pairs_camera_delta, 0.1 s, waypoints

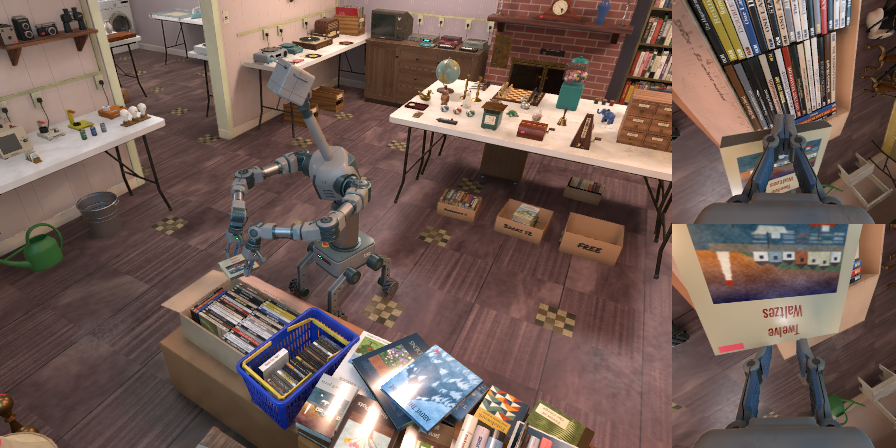R -502 151 2172, -23 88 41, -78 8 -62, 32. L -409 225 2067, -27 90 35, -75 3 -66, 0. Base. Camera 1637, 0 -83 -56

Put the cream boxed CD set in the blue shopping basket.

R: position x=+5 y=+1 z=-5 rotation rx=-0.7 ry=-0.4 rz=-0.7 grip=-1 | L: position x=-4 y=-5 z=+5 rotation rx=+0.5 ry=-0.1 rz=+0.9 | base forward=+11 left=+124 turn_left=+4.2
